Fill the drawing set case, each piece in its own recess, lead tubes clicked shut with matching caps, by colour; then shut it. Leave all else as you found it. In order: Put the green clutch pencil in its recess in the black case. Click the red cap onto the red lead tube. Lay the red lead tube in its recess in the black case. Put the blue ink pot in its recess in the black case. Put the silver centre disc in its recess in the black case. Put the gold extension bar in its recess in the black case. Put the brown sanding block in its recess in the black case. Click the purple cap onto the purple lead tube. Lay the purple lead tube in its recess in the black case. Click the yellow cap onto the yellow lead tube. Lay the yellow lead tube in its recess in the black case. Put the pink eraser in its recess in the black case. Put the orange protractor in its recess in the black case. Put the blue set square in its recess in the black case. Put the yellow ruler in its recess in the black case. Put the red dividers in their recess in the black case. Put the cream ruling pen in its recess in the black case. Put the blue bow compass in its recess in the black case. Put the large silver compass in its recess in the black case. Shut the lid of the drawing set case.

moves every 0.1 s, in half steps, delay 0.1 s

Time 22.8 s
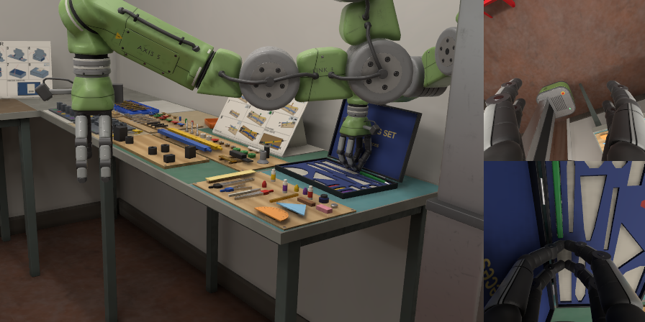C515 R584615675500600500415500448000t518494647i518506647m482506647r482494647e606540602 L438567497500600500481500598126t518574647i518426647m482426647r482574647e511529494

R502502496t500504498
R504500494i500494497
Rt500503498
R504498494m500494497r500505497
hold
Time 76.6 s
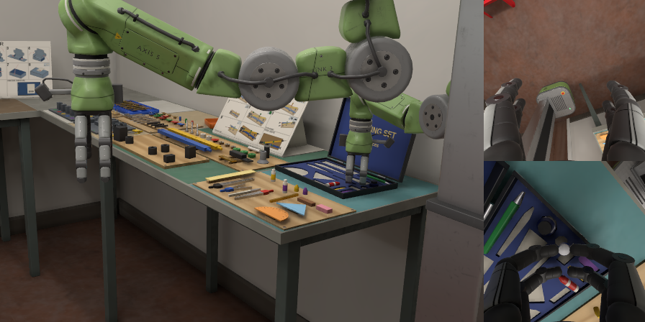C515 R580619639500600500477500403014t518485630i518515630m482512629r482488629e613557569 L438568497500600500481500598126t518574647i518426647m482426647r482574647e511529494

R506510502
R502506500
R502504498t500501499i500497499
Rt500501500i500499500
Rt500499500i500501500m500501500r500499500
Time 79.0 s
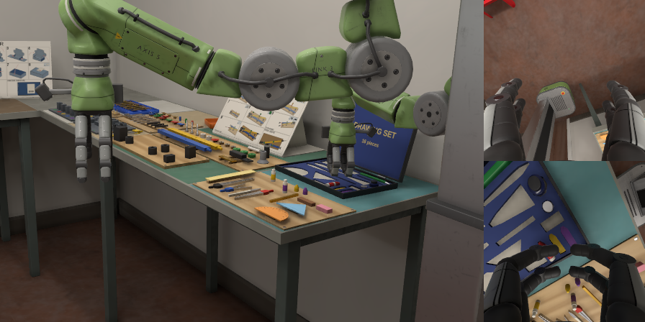C515 R563611630501600500506500400014t518486630i518516630m482514630r482487630e608555568 L438568497500600500481500598126t518574647i518426647m482426647r482574647e511529494

R400500447500446502500t500500501i500498501m500501501r500498501
R406500449500448502500i500499501
R414502451498454502500
R426504459500460502500
R436508466500468502500
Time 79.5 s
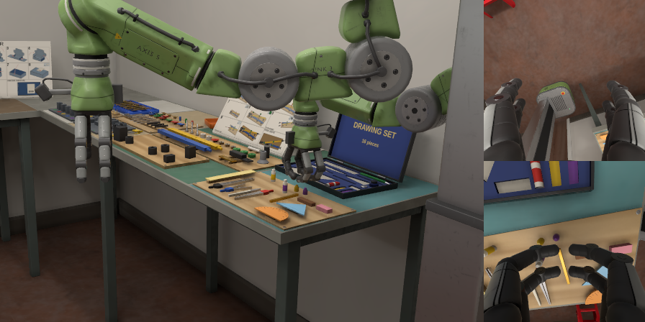C515 R538611617501600500549499413012t518486631i518514631m482513630r482486630e597552568 L438568497500600500481500598126t518574647i518426647m482426647r482574647e511529494

R454516474500480502500
R470522482500490502500
R486524490
R498518496
R502510500
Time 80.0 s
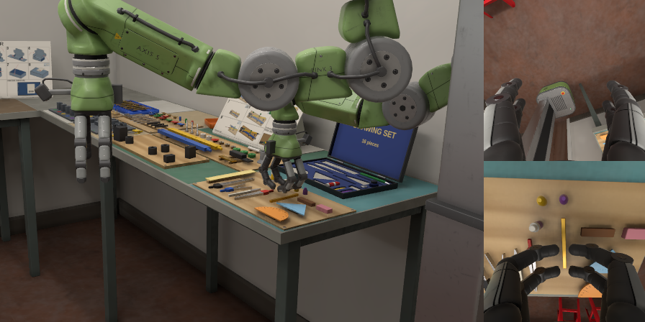C515 R527616611501600500563500422012t518486631i518514631m482513630r482486631e591551568 L438568497500600500481500598126t518574647i518426647m482426647r482574647e511529494

hold
hold
hold
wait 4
R504510500
R504520500
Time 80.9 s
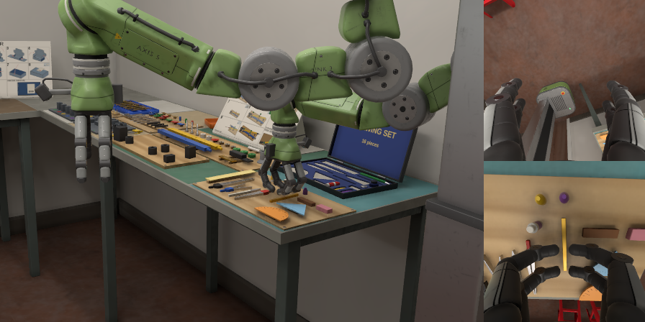C515 R527617611500600500563500422012t518486631i518514631m482513630r482486631e591552568 L438568497500600500481500598126t518574647i518426647m482426647r482574647e511529494

R504524500
R504522500
R502514500
R502508500
R502502500
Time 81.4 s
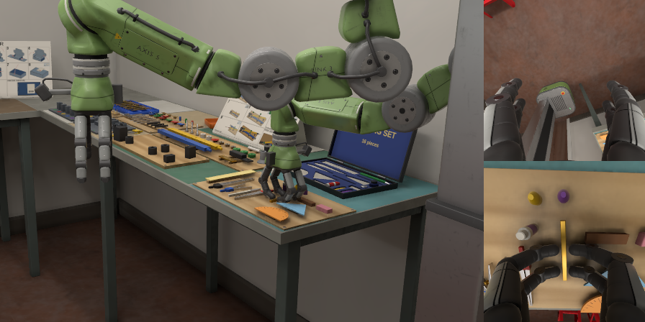C515 R527623611500600500563500422012t518486631i518514631m482513630r482486631e591553568 L438568497500600500481500598126t518574647i518426647m482426647r482574647e511529494

hold
Rt500503500i500497500m500498500r500503500
Rt500505500i500495500m500495500r500505500
hold
Rt500504500i500495500m500495500r500505500
Rt500499500i500499500m500499500r500501500
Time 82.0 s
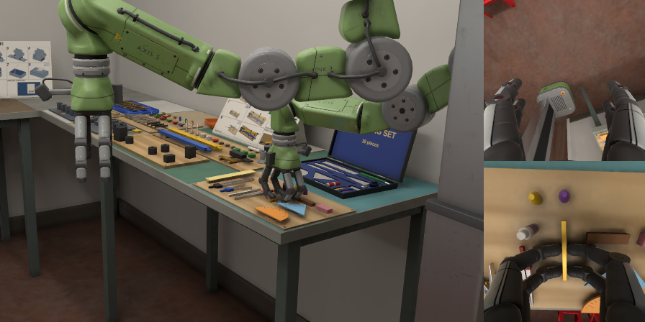C515 R527623611500600500563500422005t518490631i518511630m482510630r482489630e591553568 L438568497500600500481500598126t518574647i518426647m482426647r482574647e511529494

Rt500501499i500497498m500497498r500503498
Rt500501498i500496497m500496497r500504497
Rm500497498
hold
Ri500497499r500503499
hold
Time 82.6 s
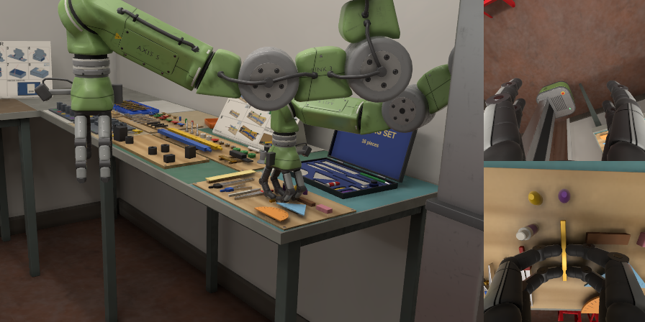C515 R527623611500600500563500422004t518490630i518509630m482509630r482490630e591553568 L438568497500600500481500598126t518574647i518426647m482426647r482574647e511529494

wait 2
R502496498
R502490498
R502480500
R504464502
R508450506500504500500
R524446522500520500500
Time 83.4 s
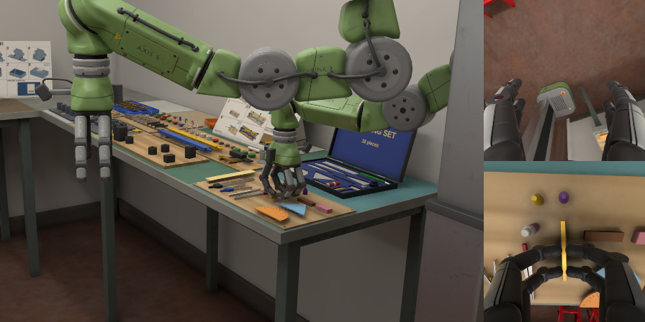C515 R527619611500600500563500422004t518490630i518510630m482509630r482490630e591552568 L438568497500600500481500598126t518574647i518426647m482426647r482574647e511529494

R540450540500540500500
R556468554498558500500
R560484562498570500500
R564498563498574498500
R563500566500576498500
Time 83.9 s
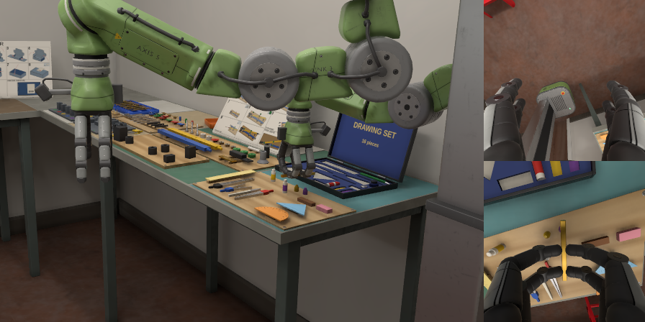C515 R537609621499600499529500404004t518490630i518509630m482509630r482490630e595552571 L438568497500600500481500598126t518574647i518426647m482426647r482574647e511529494

R562498564502576500500
R564498563502576500500
R564498561500574500500
R564500563500574498500
R562500562500572498500
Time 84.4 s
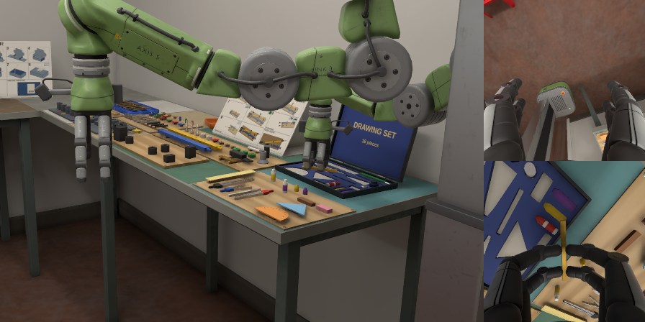C515 R553609638499600500463499407004t518490630i518509630m482509630r482490630e600552577 L438568497500600500481500598126t518574647i518426647m482426647r482574647e511529494

R558502558500570500500
R552506552502562500500
R546514546502552500500
R534524534500532500500
R524532522500514500500
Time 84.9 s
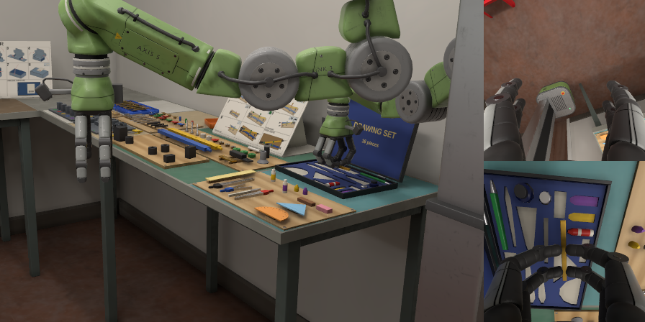C515 R567611652500600500418499442004t518490630i518509630m482509630r482490630e603551584 L438568497500600500481500598126t518574647i518426647m482426647r482574647e511529494

R514532510
R506524502
R502510500502500500500
hold
hold
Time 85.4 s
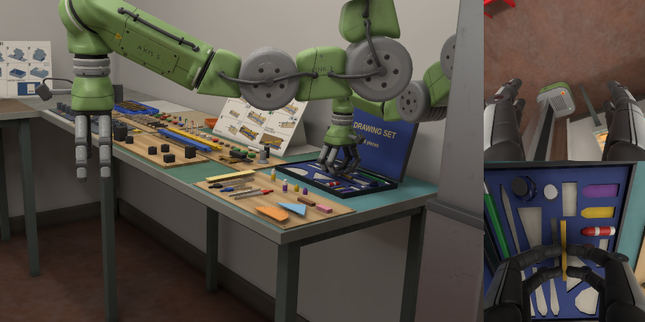C515 R570618656500600500415499448004t518490630i518509630m482509630r482490630e604552586 L438568497500600500481500598126t518574647i518426647m482426647r482574647e511529494

hold
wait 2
R508502502r500504498
R516504506
R518506508
R514508506
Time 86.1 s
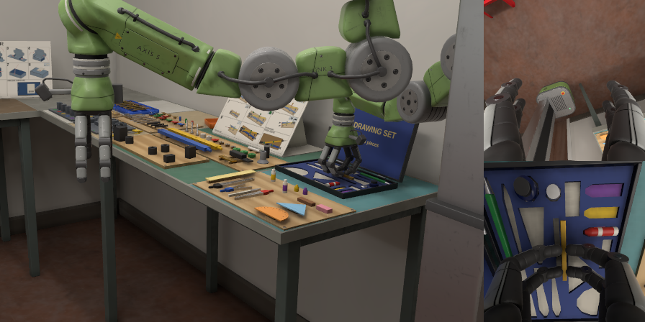C515 R571618656500600500415500447004t518490630i518509630m482509630r482490630e604552586 L438568497500600500481500598126t518574647i518426647m482426647r482574647e511529494

R508512502
R506512500
R502506500
R502502500t500501500i500498499m500498499r500503498
Ri500499500m500499500r500501500
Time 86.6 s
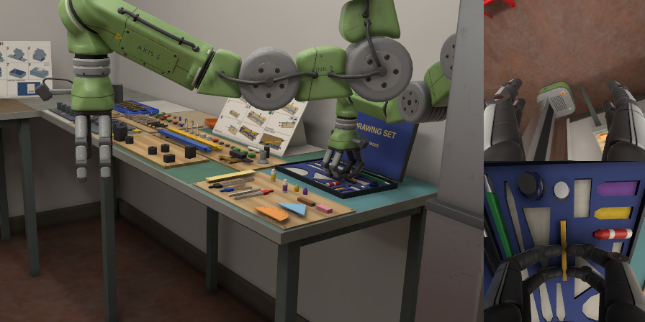C515 R573621657500600500415500448004t518490630i518509630m482509630r482490630e605552587 L438568497500600500481500598126t518574647i518426647m482426647r482574647e511529494

Rt500499500i500501500m500501500r500499500
Rt500499500m500501500r500498500
Rt500498500i500502500m500502500r500498500
Rt500498500i500502500m500502500r500498500
Rt500498500i500503500m500503500r500498500
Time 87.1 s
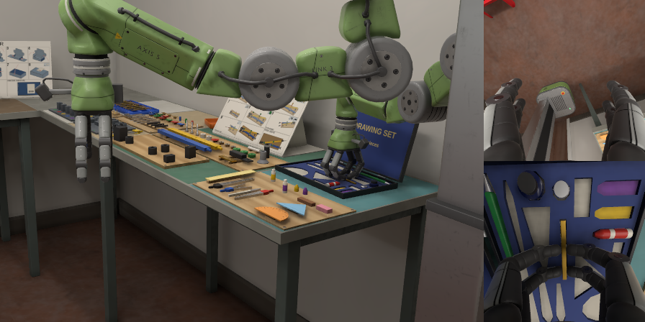C515 R573621657500600500415500447006t518488630i518511630m482511630r482488630e605552587 L438568497500600500481500598126t518574647i518426647m482426647r482574647e511529494

hold
Rt500499500
Rr500499500
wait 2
R498488494
R492478486500498500500
R478472468
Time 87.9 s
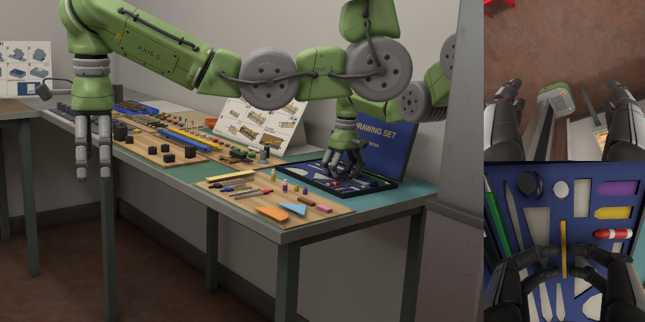C515 R573621657500600500415500447011t518486630i518513630m482514630r482486630e605552587 L438568497500600500481500598126t518574647i518426647m482426647r482574647e511529494

R464474448500498500500
R447474428500498500500
R439476416500496500500
R437480416498496500500
R441482422498496500500
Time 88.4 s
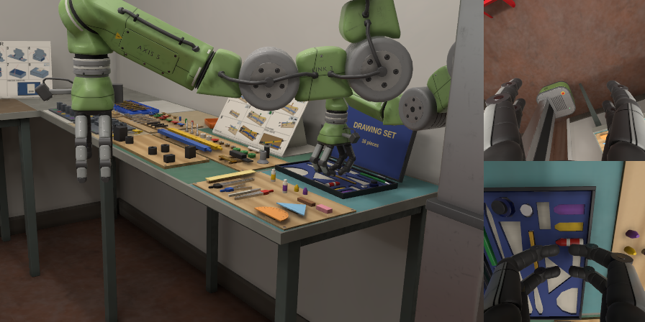C515 R562614643500600501416500445011t518486630i518513630m482514630r482486630e603555577 L438568497500600500481500598126t518574647i518426647m482426647r482574647e511529494

R447484432
R456486440498498500500
R466488452498498500500
R474490462
R482492472500498502500
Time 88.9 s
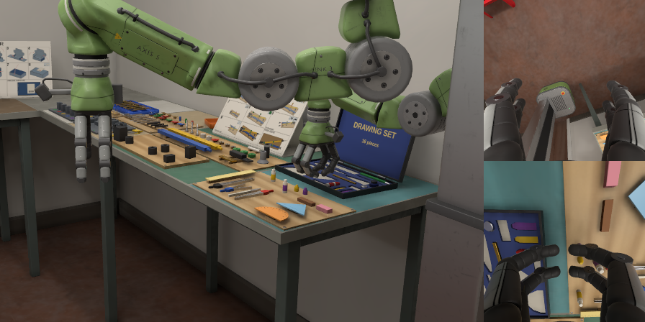C515 R549610627501600500418501443011t518486630i518514630m482514630r482486630e601556570 L438568497500600500481500598126t518574647i518426647m482426647r482574647e511529494

R490494482
R498498492
hold
R502500500
hold
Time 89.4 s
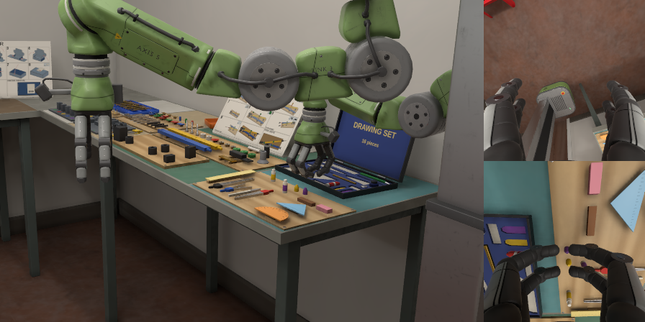C515 R546609623500600500418500443011t518486630i518514630m482514630r482486630e601556569 L438568497500600500481500598126t518574647i518426647m482426647r482574647e511529494

Ri500501501m500501501r500500501
Rt500493507i500507507m500507507r500493507
Rt500477515i500526516m500525516r500475516
Rt500455517i500541517m500541517r500459517
Rt500452510i500548510m500548510r500452510
Rt500465502i500535502m500535502r500465502
Rt500480498i500523498m500523498r500477498
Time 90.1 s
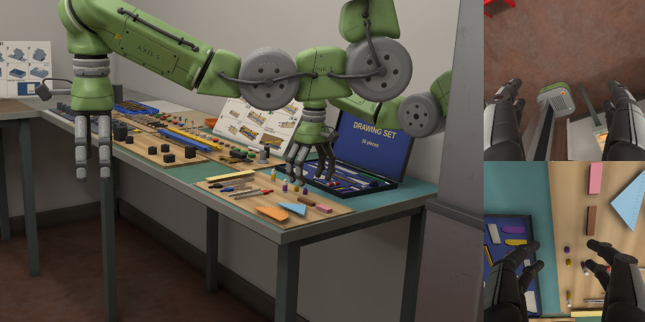C515 R546609623500600500418500443089t518446649i518551649m482551649r482449649e601556569 L438568497500600500481500598126t518574647i518426647m482426647r482574647e511529494

Rr500490498
hold
Rm500501499
R502496500
R502494500
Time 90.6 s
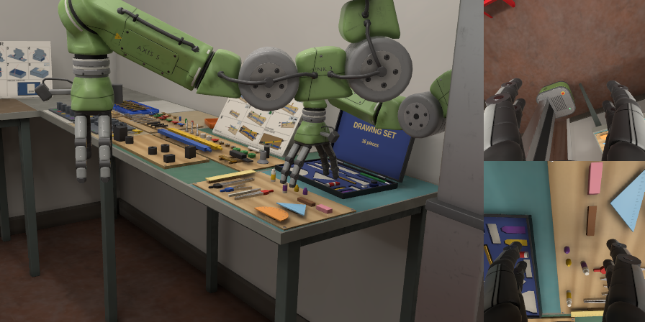C515 R546609623500600500418500443126t518426647i518574647m482574647r482427647e601556569 L438568497500600500481500598126t518574647i518426647m482426647r482574647e511529494

R502492500
R504492498
R504490498
R502488498t500503500i500497500m500497501r500502500
R500486498t500509500i500491500m500491501r500508500
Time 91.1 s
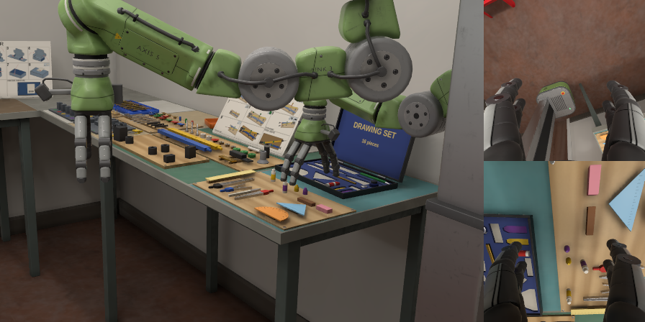C515 R546608622500600500418500443126t518426647i518574647m482574646r482426647e601556569 L438568497500600500481500598126t518574647i518426647m482426647r482574647e511529494

R500484498t500512499i500488499m500488500r500511499
R498484494t500510499i500490499m500489499r500510499
R494488490t500508499i500490499m500490499r500510499
R492494486t500506500i500488500m500489500r500512500
R490498484t500505500i500488500m500488500r500512500
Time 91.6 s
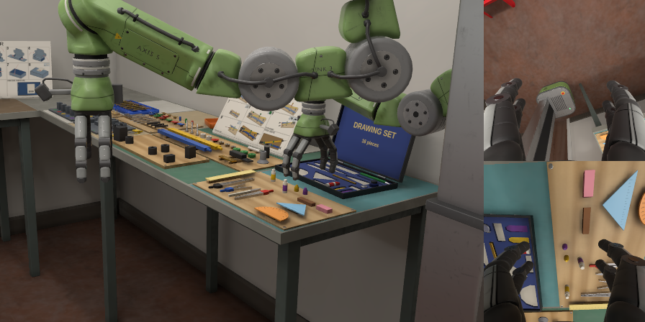C515 R545604621500600500418500443105t518439646i518560647m482559647r482440647e600555569 L438568497500600500481500598126t518574647i518426647m482426647r482574647e511529494

R490502482t500505500i500488500m500488500r500512500
R490504482t500507500i500488500m500488500r500512500
R490508484t500508500i500488500m500488500r500512500
R490508484500498500500t500509500i500488500m500488500r500512500
R492508486t500509500i500488500m500488500r500512500
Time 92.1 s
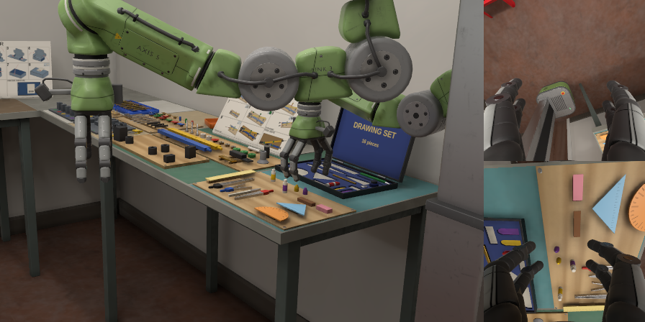C515 R542605617500600500418500443077t518449646i518542647m482542647r482458647e599555567 L438568497500600500481500598126t518574647i518426647m482426647r482574647e511529494

R492508486t500509500i500488500m500488500r500512500
R494508488t500509500i500488500m500488500r500512500
R494508488t500512500i500488500m500488500r500512500
R496508490t500512500i500489500m500489500r500511500
R496510490t500512500i500495500m500495500r500505500
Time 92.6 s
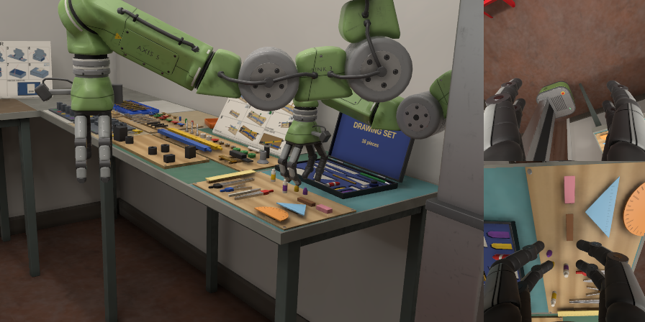C515 R539607614500600500419500442045t518464646i518525647m482525647r482475647e599556566 L438568497500600500481500598126t518574647i518426647m482426647r482574647e511529494

R496508492t500512500i500496500m500496500r500505500
R498508494t500511500i500498500m500498500
R498508494t500502499i500493498m500493498r500507498
R500508494t500501500i500499500m500499500r500501500
R500508496t500501500i500499500m500499500r500501500
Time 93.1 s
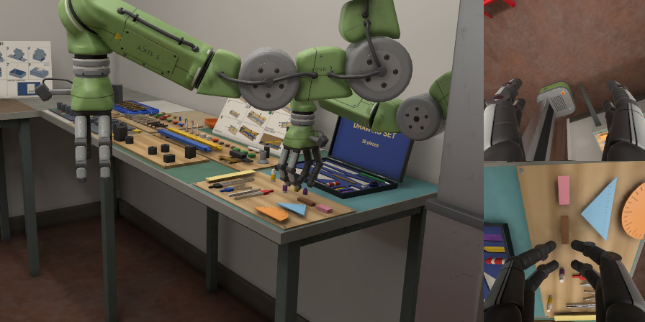C515 R538610612500600500418500442021t518480646i518517646m482517646r482483646e598557565 L438568497500600500481500598126t518574647i518426647m482426647r482574647e511529494

R502508498t500506499i500496499m500496499r500504499
R502506500t500501500i500501500m500501500r500499500
R502504500t500501500i500499500m500499500r500501500
R502504500t500500501i500503501m500503501r500497501
hold
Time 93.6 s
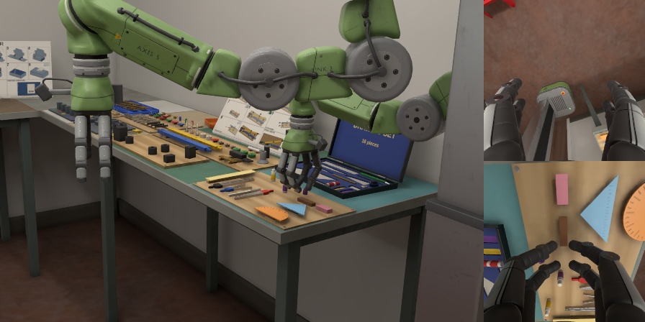C515 R537612612500600500419500442017t518482646i518515646m482515646r482485646e598557565 L438568497500600500481500598126t518574647i518426647m482426647r482574647e511529494

R502502500
hold
Rr500499500
hold
R504500498
hold
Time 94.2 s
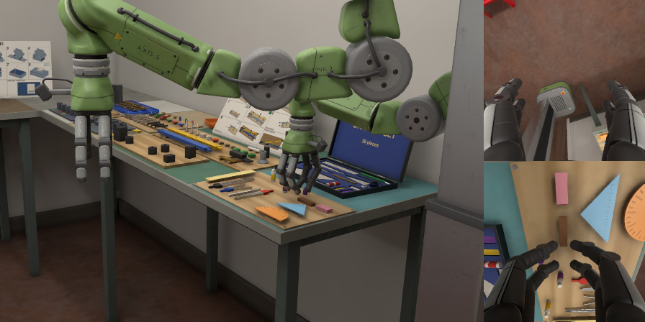C515 R537613612500600500419500442018t518483647i518517646m482517647r482483646e598557565 L438568497500600500481500598126t518574647i518426647m482426647r482574647e511529494

hold
R504508500500498500500
R504518500
R504522498
R502520500
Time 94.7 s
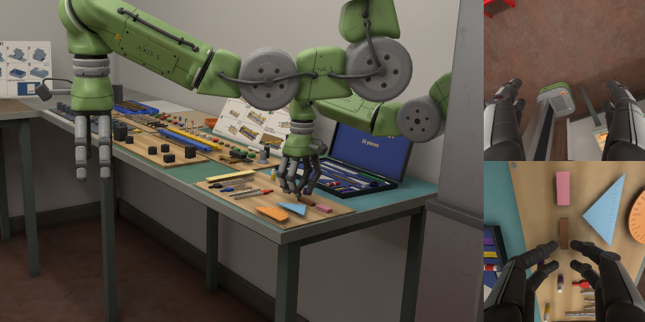C515 R538615612500600500419500441018t518483647i518517646m482517647r482483646e599558565 L438568497500600500481500598126t518574647i518426647m482426647r482574647e511529494

R502516500
R502508500
hold
hold
Rt500503500i500497500m500497500r500503500
Rt500505500i500495500m500495500r500505500
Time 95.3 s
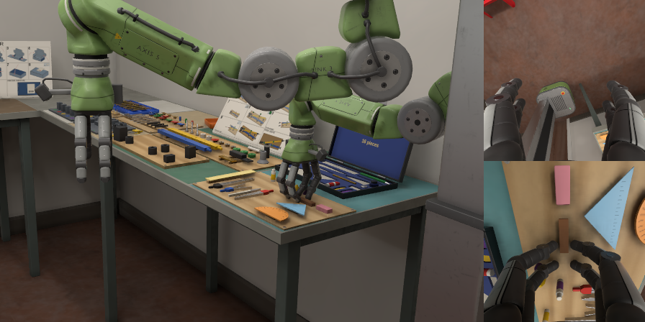C515 R538618612500600500419500441018t518483647i518517646m482517647r482483646e599558565 L438568497500600500481500598126t518574647i518426647m482426647r482574647e511529494

Rt500505500
Rt500501499i500498499m500498499r500502499
Rt500504498i500493497m500494497r500506497
Rr500505498
Rt500505499
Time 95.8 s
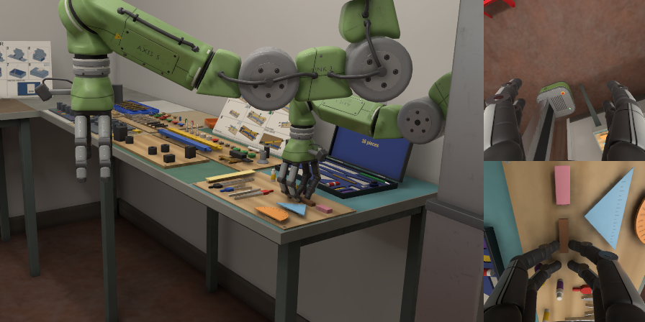C515 R538618612500600500419500441011t518486646i518513646m482512646r482488646e599558565 L438568497500600500481500598126t518574647i518426647m482426647r482574647e511529494

Rm500498500
hold
hold
hold
hold
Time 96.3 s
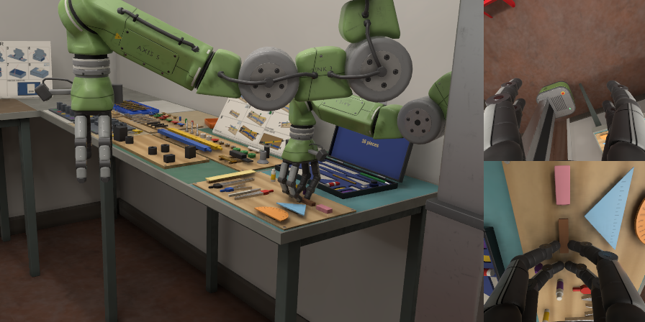C515 R538618612500600500419500441010t518487647i518513646m482508644r482492644e599558565 L438568497500600500481500598126t518574647i518426647m482426647r482574647e511529494

R502496500
R502488500
R504480500
R506470510500500502500
R510464526502500502500
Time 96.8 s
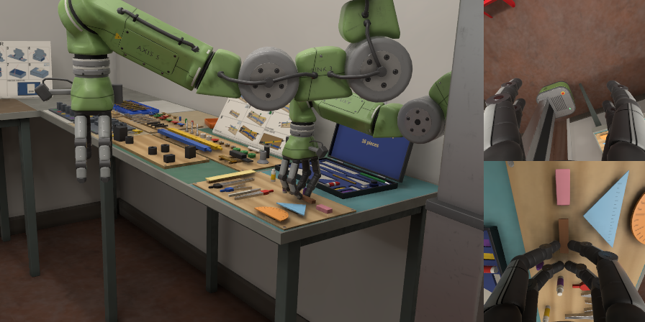C515 R538615612500600500419500441010t518487647i518513646m482507644r482492644e599558565 L438568497500600500481500598126t518574647i518426647m482426647r482574647e511529494

R518470556506504506500
R527480586512506510500
R533488604516506512500
R535492606518506510500
R533494596516506510500
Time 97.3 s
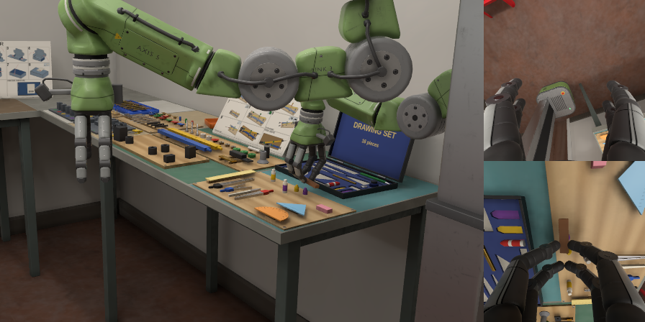C515 R543610631493599509417499444010t518487647i518513646m482507644r482492644e600557569 L438568497500600500481500598126t518574647i518426647m482426647r482574647e511529494

R527496584514504510500
R523498568512504508500
R518502552510504504500
R512506534506502502500
R506508518
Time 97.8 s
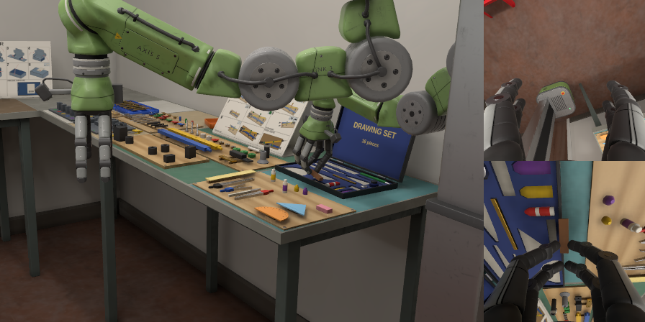C515 R548610650488597519415500447010t518487647i518513646m482507644r482492644e602556575 L438568497500600500481500598126t518574647i518426647m482426647r482574647e511529494

R504506506
Rt500505498i500495499
hold
hold
hold
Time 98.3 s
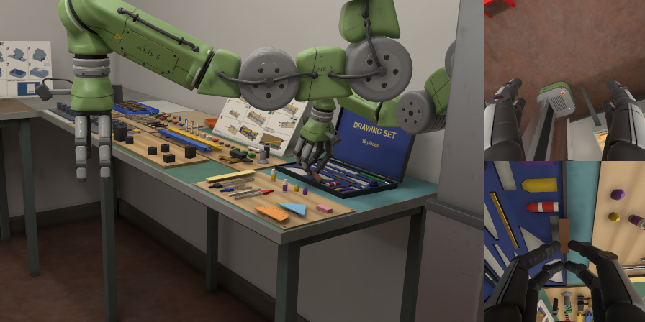C515 R549611651488597519415500447010t518487646i518514647m482507644r482492644e602556576 L438568497500600500481500598126t518574647i518426647m482426647r482574647e511529494

hold
hold
R510502506498500502500
R516504512
R518506514496500502500
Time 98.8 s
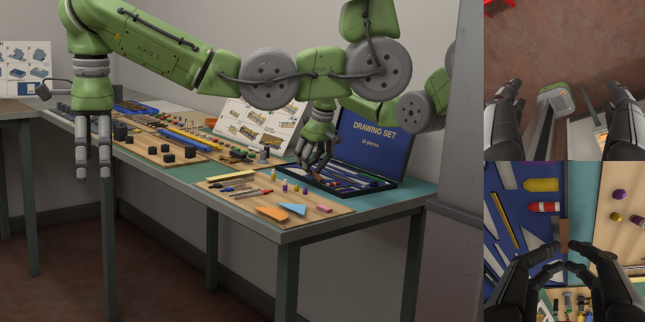C515 R550611652487597519415499447010t518487646i518514647m482507644r482492644e602556577 L438568497500600500481500598126t518574647i518426647m482426647r482574647e511529494

R514510510496498502500
R510512504
R506512498
R504506496
R504504496t500503499i500495498
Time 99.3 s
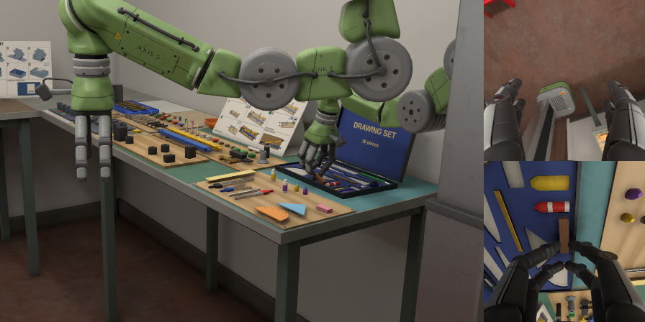C515 R552614653486598517416497446010t518487646i518514647m482507644r482492644e603556578 L438568497500600500481500598126t518574647i518426647m482426647r482574647e511529494

Rt500501500i500498500
Rt500499500i500501500m500501500r500499500
Rt500499500i500502500m500502500r500498500
Rt500498500i500502500m500503500r500497500
Rt500497500i500503500m500503500r500497500
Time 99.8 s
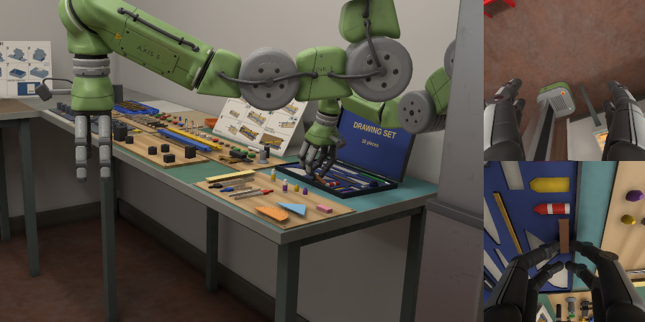C515 R552614653486598517416497446013t518486647i518515647m482508644r482491644e603556578 L438568497500600500481500598126t518574647i518426647m482426647r482574647e511529494

Ri500502500
Rt500499500i500502500
Ri500502500
hold
Ri500502500
Ri500501500
hold
R502496500
R502486498
